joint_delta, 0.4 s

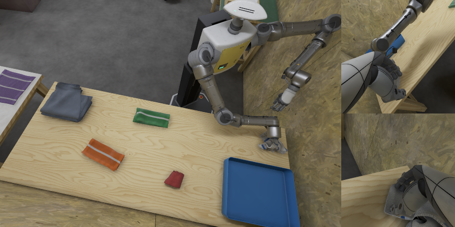R joints 55 6 -53 66 63 -59 -27, 649 155 23, 0 0 -100, 14 99 0, 45, tips 14 20 134, 25 82 135, 7 81 135, -11 82 131. L joints 91 84 -114 138 57 -23 30, 498 217 204, 0 0 -100, -53 85 0, 35, tips 14 -25 134, 25 -76 135, 6 -76 135, -11 -77 131. Torso joints 771. Base. Camera 574 -748 1150, -34 26 -90, 48 87 8

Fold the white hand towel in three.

R500498499495501502497501t500500500i500500500m500500500r500500500 L500500500500501500500499t499500500 B500500500
